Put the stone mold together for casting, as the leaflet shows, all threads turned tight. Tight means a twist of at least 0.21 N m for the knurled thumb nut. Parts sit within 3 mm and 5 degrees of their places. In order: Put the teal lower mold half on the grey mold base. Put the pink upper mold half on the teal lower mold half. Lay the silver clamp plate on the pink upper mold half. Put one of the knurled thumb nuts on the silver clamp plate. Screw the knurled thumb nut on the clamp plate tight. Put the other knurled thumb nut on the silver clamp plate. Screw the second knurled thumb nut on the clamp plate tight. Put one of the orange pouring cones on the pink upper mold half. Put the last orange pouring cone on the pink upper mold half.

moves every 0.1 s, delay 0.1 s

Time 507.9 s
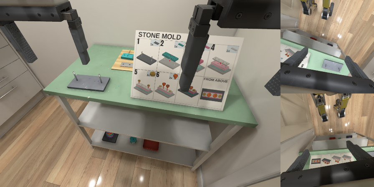C544 R532530282500600500400500507110e601493274 L457536310500600500400500506110e395493274 E504545

hold
R500497500 L500497500
R500490500e500491500 L500490500e500491500
R500482500e500482500 L500482500e500482500
R500477500e500477500 L500477500e500477500
R500478500e500478500 L500478500e500478500
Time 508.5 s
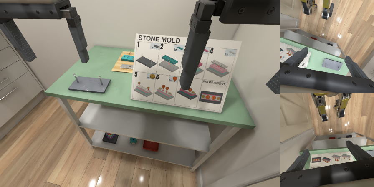C544 R532530282500600500400500506110e601494274 L457535310500600500400500506110e395494274 E504545

R500483500e500480500 L500483500e500480500
R500491500e500488501 L500491500e500488500
hold
hold
hold
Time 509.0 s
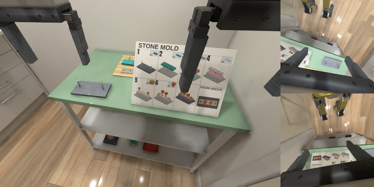C544 R532531282500600500400500507110e601493274 L457536310500600500400500506110e395493274 E504545

hold
hold
B505500507
B517500520
B531501536
B544502551
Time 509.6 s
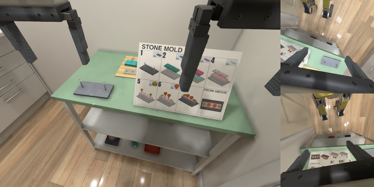C544 R532530282500600500400500506110e601493275 L457536310500600500400500506110e395493275 E504545

R499501503 L499501502 B553503562
B558504569
L499500500 B559504570
R499500500 B556503568
B550503560
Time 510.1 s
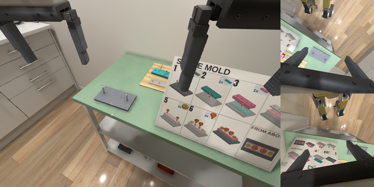C544 R531531282500600500400500506110e601493274 L457536310500600500400500506110e395493274 E504545

L500500499 B541502549
B529501535
B515500519
R501499497 L501499498 B504500507
R501499497 B499500507
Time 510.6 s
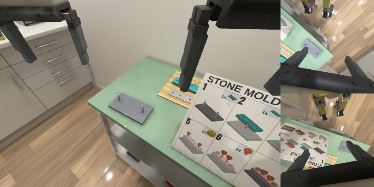C544 R531531282500600500400500506110e601493274 L457536310500600500400500506110e395493274 E504545

L501499499 B499500516
B500500527
R499500501 B501500535
L499500500 B502500543
B502500550
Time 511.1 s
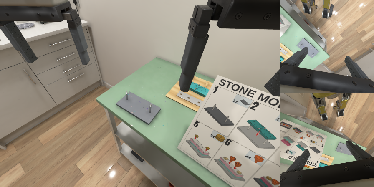C544 R531530282500600500400500506110e601493274 L457536310500600500400500506110e395493274 E504545

B502500557
B502500563
B502500569
B501500574
R499500500 L499500499 B501500578
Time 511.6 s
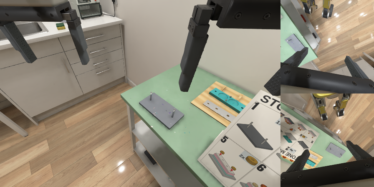C544 R531530282500600500400500506110e602493271 L457536310500600500400500506110e397493277 E504545

L499500499 B502500581
B502501583
B502501584
R500500500 B502500584
B502500583
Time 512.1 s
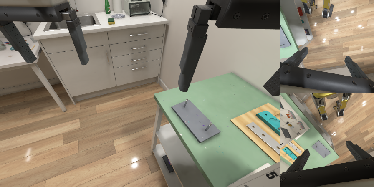C544 R531530282500600500400500506110e603493271 L456536310500600500400500506110e397493277 E504545

B502500582
B502500580
B502500576
B501500571
B501500566
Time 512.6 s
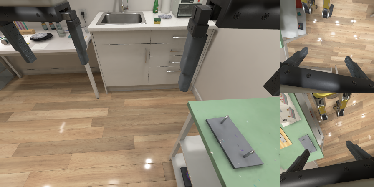C544 R531530282500600500400500506110e601493274 L456536310500600500400500506110e395493274 E504545

B501500561
B502500554
L501500500 B501500547
B501500539
B501500531
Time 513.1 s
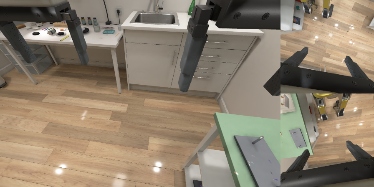C544 R531530282500600500400500506110e601493274 L457536310500600500400500506110e395493274 E504545

B501500523
R501500500 L501500501 B500500514
hold
hold
hold
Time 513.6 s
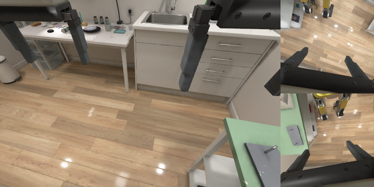C544 R531530282500600500400500506110e601493274 L457536310500600500400500506110e395493274 E504545

hold
R500500500
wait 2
E498500
E484501
E458502
E426504
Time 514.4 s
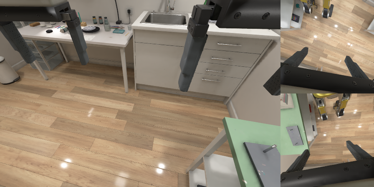C544 R530530283500600500400500503110e600493277 L454536309500600500400500503110e394493271 E502545

E394505
E368506
E350507
E342508
E343508
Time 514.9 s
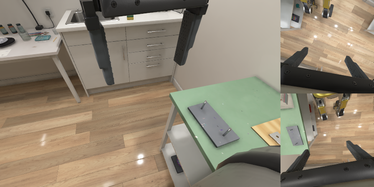C546 R494530290500600500417500445110e554492326 L417536267500600500417500445110e389492201 E466547

E355507
E376506
E405504
E439503
hold
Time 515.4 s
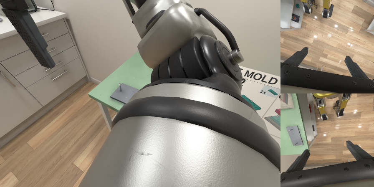C548 R457529272500600500471500404110e480492338 L412535205500600500471500404110e433492137 E427549

hold
hold
hold
hold
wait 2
E512500
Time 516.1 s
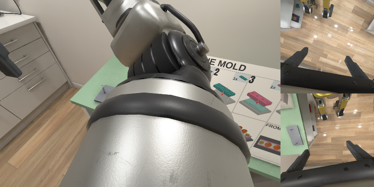C548 R454529268500600500478500402110e472492336 L414535199500600500478500402110e440491133 E423549

E539500
E573500
E600500
E611500
E602500
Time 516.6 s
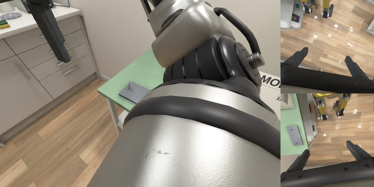C548 R471529283500600500445500417110e512492339 L409535232500600500445500417110e409491161 E444549

E573500
hold
hold
hold
hold
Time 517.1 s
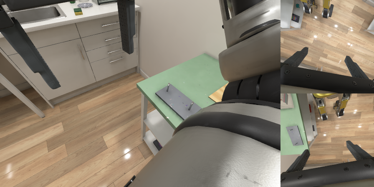C548 R485529288500600500426500433110e539492333 L412535255500600500426500433110e395491186 E458549

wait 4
R499500502499502501500
R498501506497505501500
R497502511494508502500
R497504515492512503500e512518509
R497506519491515503500e515523511
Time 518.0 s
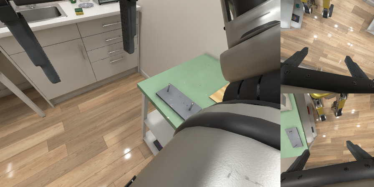C548 R484529291498600496421496438110e542494334 L412535255500600500426500433110e395491186 E458549

R497508524490518503500e519525510
R498510530488522502500e524528509
R501514535487526502500e528532507
R505519540486529501500e533534504
R510524544486531500500e536535500
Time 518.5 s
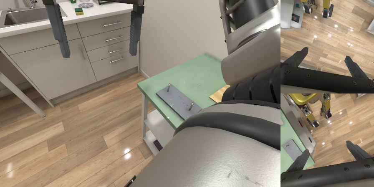C548 R484535307487596476404482479110e557512339 L412535255500600500426500433110e395491186 E458549

R516529547486534498500e539534495
R523534549487537496500e542530489
R532539550488539493500e545524483
R542542549489540491500e546520478
R553545546490540489500e546515473
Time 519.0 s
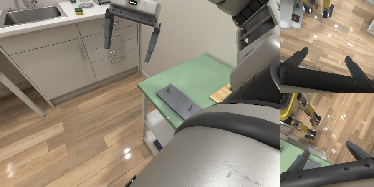C548 R496553332473590466412492547110e579527333 L412535255500600500426500433110e395491186 E458549

R563545541491540487500e544509468
R572543535493540485500e542503464
R580539528495539483500e538495462 Le500500500
R586534521496538482500e533486460
R589526514498536481500
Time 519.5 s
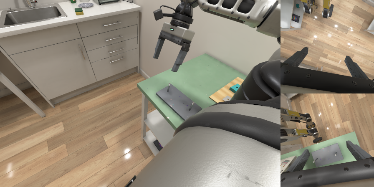C548 R528574350473592472461516591110e597528318 L412535255500600500426500433110e395491186 E458549

R589517507499533480500
R587509501500530480500e516476466
R582501496501528480500e511471468
R576494493502524481500e506470472
R568489491502521482500e503473475
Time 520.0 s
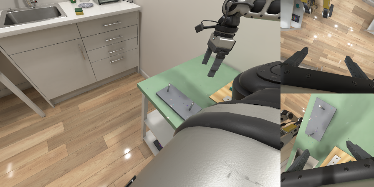C548 R575582353493598482527519594110e608516298 L412535255500600500426500433110e394491186 E458549

R558487491503518484500e500476480
R548485491503514486500e499479483
R538486492502511489500e498483487
R528488494501508492500e497487492
R518492496501505494500
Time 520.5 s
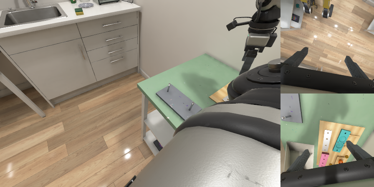C548 R604575349515598485558504582110e608504288 L412535255500600500426500433110e395491186 E458549

R508496498
R502499499500501499500
hold
hold
hold
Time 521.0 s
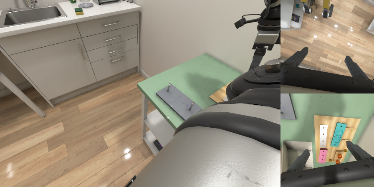C548 R609572347519597485562500578110e608502286 L412535255500600500426500433110e395491186 E458549

R505509500501502501462
R510520500503504502500
R517533500505509504500
R523542500507515505500
R528548500509519507500
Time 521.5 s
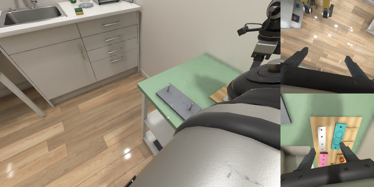C548 R616585347512599489572498569072e609505286 L412535255500600500426500433110e395491186 E458549

R531549500509519508500
R535542499508517507500
R535532499506513505500e506525499
R529519498504507503500e504518499
R519510499e502512503
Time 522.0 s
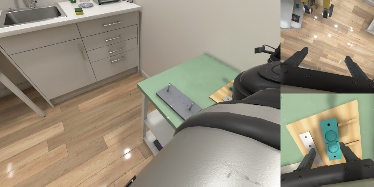C548 R633605347499600500588501548072e612517286 L412535255500600500426500433110e394491186 E458549

R510504499
hold
hold
hold
R500509500
R500520500500501500500
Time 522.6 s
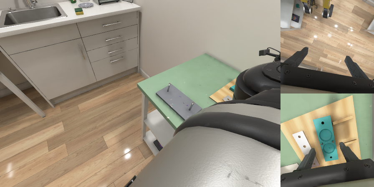C548 R635606347500600500588500548072e612518287 L412535255500600500426500433110e395491186 E458549

R500527500
R501528500
R500523500500500499500
R500515500
R500507500
